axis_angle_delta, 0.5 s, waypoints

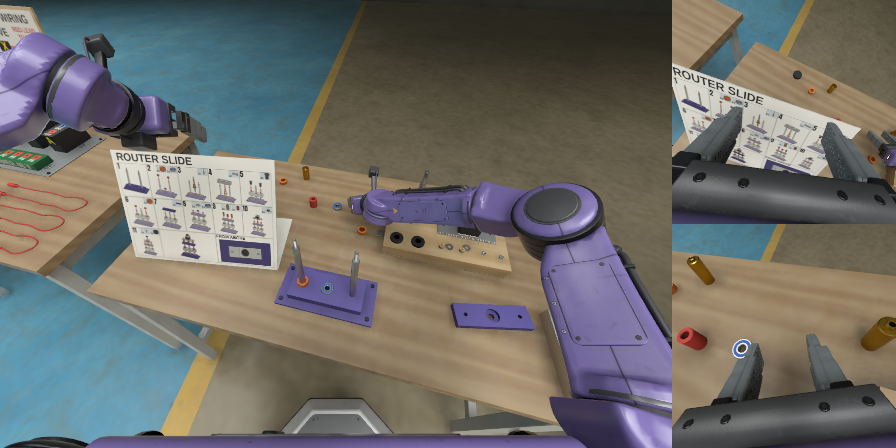R 716 -76 51, 75 16 -64, 21 -98 0, 52. L 573 311 371, 71 5 -71, 7 -100 0, 94. Base. Head 0 50. Camera 127 0 636, 64 0 -77, 0 -100 0

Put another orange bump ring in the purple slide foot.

right position: -8.6 -0.5 0.5; rotation: -0.02 -0.01 -1.00 14.7
left position: 0.0 0.0 0.0
base: 0.0 0.0 0.0
